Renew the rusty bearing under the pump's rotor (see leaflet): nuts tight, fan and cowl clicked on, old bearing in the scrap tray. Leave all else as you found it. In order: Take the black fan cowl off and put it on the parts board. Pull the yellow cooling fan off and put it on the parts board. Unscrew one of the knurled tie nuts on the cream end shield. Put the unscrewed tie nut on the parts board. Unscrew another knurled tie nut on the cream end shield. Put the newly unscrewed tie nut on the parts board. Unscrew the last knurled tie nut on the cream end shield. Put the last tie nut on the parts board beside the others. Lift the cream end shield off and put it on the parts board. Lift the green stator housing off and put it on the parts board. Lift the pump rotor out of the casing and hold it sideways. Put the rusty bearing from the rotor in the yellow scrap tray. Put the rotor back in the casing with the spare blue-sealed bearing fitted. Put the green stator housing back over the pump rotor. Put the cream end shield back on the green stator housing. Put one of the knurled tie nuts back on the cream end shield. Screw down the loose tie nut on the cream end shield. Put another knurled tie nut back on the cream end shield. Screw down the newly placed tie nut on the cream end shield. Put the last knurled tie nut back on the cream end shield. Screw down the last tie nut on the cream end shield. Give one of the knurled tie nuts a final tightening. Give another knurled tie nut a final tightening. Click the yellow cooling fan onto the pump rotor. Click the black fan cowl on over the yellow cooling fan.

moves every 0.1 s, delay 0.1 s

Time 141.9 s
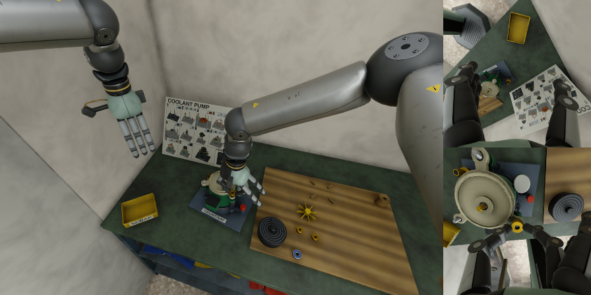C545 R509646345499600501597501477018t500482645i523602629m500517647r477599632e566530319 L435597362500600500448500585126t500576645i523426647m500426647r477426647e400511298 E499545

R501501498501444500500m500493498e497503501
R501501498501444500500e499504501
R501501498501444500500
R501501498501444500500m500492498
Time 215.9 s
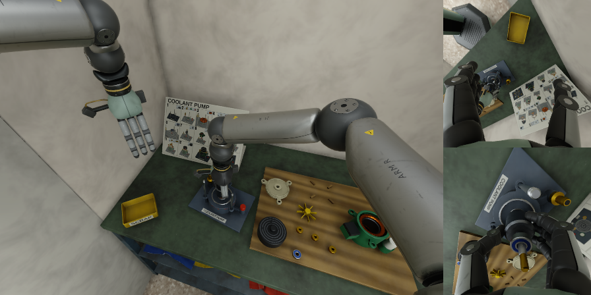C545 R499662358501600506479495598043t500473644i523522645m500533646r477524646e557557322 L435598362500600500448500585126t500576645i523426647m500426647r477426647e400511297 E499545

R503488499499500503500
R500488501495500500500
R497490501496500496500e476493501
R495492498499500493500
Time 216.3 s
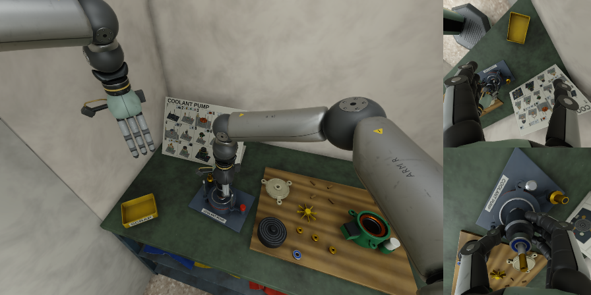C545 R500660358498600504479496598043t500473644i523522645m500533647r477524646e559556322 L435597362500600500448500585126t500576645i523426647m500426647r477426647e399510297 E499545

R497493495504500495500
R500492493508500499500
R505492495505500504500
R506491498501500508500
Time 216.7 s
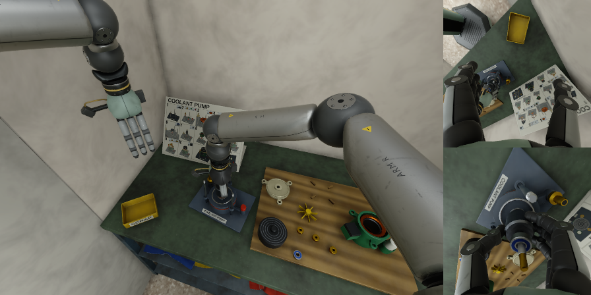C545 R499660357505600508478493597043t500473644i523522645m500533647r477524646e556554322 L435597362500600500448501585126t500576645i523426647m500426647r477426647e401510296 E499545

R505492501496500505500
R501493503493499500500
R497495501495500495500
R495496498499500493500
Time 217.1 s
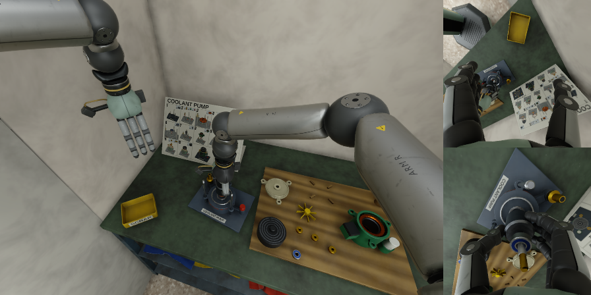C545 R499658358498600504478496598043t500473644i523522645m500533647r477524646e559554322 L435597362500600500448500585126t500576645i523426647m500426647r477426647e399510297 E499545

R498496497502500497500
R503495496503500502500
R504495497503500503500
R503494498
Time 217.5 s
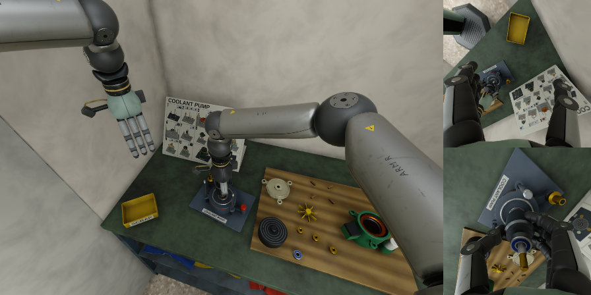C545 R500658358503600505478496598043t500473644i523522645m500533647r477524646e557554322 L435598362500600500448501585126t500576645i523426647m500426647r477426647e401510297 E499545

R501494498
R500493499
hold
hold
